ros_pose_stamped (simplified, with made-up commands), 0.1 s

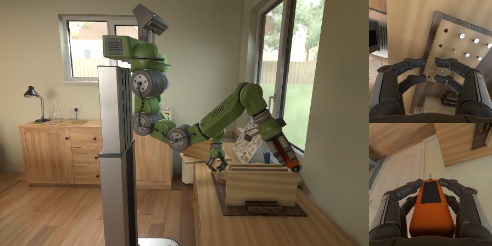R 582 -420 1106, 54 -19 -82, 34 94 0, 28, tips 18 -21 144, 18 23 145, -18 27 146, -18 -24 145. L 441 164 794, 0 -5 -100, 96 27 -1, 15, tips 19 15 130, 18 -16 130, -18 -16 130, -18 16 131. Base. Camera 235 -1094 1362, 0 98 -20, 100 0 1
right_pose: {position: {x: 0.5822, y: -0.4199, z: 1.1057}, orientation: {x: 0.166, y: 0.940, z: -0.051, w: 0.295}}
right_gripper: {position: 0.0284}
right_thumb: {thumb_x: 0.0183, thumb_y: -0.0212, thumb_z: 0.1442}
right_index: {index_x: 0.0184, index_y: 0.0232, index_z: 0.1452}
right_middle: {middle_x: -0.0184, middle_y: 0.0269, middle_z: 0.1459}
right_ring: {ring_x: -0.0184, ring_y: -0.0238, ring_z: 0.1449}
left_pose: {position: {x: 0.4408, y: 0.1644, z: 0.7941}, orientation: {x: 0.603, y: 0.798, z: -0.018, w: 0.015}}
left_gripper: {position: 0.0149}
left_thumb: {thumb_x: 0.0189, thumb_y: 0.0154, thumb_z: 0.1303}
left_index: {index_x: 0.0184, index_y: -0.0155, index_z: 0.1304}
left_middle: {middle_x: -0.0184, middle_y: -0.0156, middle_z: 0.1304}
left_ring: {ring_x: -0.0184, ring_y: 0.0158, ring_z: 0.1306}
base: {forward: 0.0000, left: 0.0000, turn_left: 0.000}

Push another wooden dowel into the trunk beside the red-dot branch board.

right_pose: {position: {x: 0.5816, y: -0.4197, z: 1.1068}, orientation: {x: 0.166, y: 0.939, z: -0.051, w: 0.295}}
right_gripper: {position: 0.0137}
right_thumb: {thumb_x: 0.0177, thumb_y: 0.0138, thumb_z: 0.1252}
right_index: {index_x: 0.0224, index_y: -0.0263, index_z: 0.1122}
right_middle: {middle_x: -0.0134, middle_y: -0.0251, middle_z: 0.1149}
right_ring: {ring_x: -0.0134, ring_y: 0.0252, ring_z: 0.1149}
left_pose: {position: {x: 0.4410, y: 0.1653, z: 0.7911}, orientation: {x: 0.602, y: 0.798, z: -0.018, w: 0.015}}
left_gripper: {position: 0.0150}
left_thumb: {thumb_x: 0.0189, thumb_y: 0.0154, thumb_z: 0.1304}
left_index: {index_x: 0.0184, index_y: -0.0154, index_z: 0.1305}
left_middle: {middle_x: -0.0184, middle_y: -0.0159, middle_z: 0.1305}
left_ring: {ring_x: -0.0184, ring_y: 0.0163, ring_z: 0.1307}
base: {forward: 0.0000, left: 0.0002, turn_left: 0.000}
